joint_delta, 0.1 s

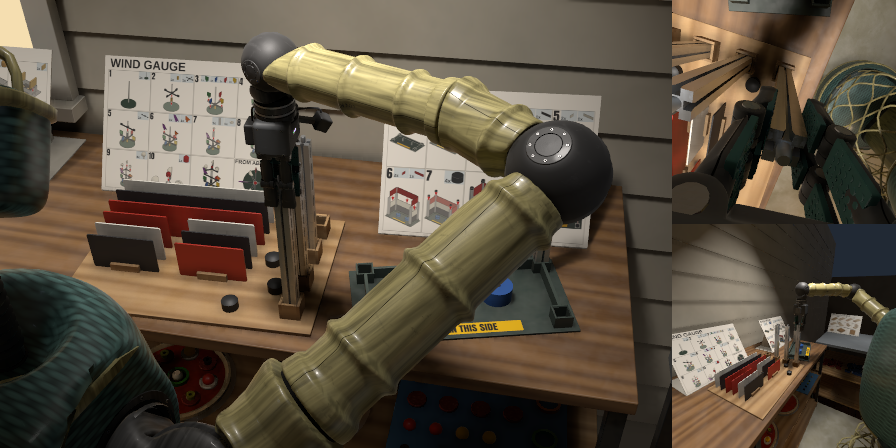R joints 124 33 78 114 119 86 -30, 597 -19 282, 0 0 -100, -96 -28 0, 23. Torso joints 516. Base. Camera -322 -611 1040, 70 38 -61, 45 -89 -3

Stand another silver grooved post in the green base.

R520512510477522531474477 B500500500
